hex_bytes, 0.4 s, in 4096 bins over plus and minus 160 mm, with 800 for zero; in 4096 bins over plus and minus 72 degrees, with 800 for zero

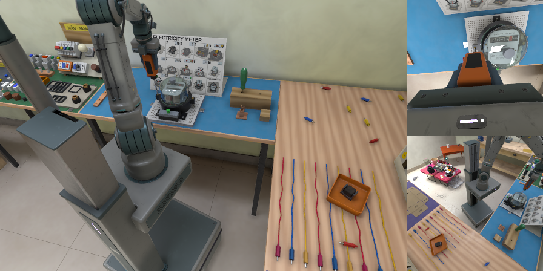R -269 595 1018, 1 100 1, 97 -1 -25, 42. Base. Camera 824, -4 72 69, 100 6 0

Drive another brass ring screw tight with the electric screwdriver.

803801809800800800B5E800800800
